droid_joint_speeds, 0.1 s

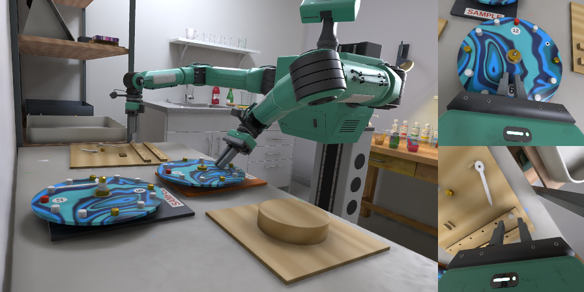R joints 96 64 -104 85 -86 81 -133, 616 -493 76, 0 1 -100, -46 -89 -1, 30. L joints 91 16 -113 128 38 -92 120, 478 15 52, 68 0 -73, 0 -100 0, 13. Torso joints 564. Base. Camera 962 799 292, -51 -84 -19, -86 50 8

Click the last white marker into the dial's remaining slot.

[-0.08, -0.01, -0.01, -0.02, -0.02, -0.09, 0.00, 0.73, 0.00, 0.00, 0.00, 0.00, 0.00, 0.00, 0.00, 0.88, 0.000, 0.000, 0.000, 0.00]
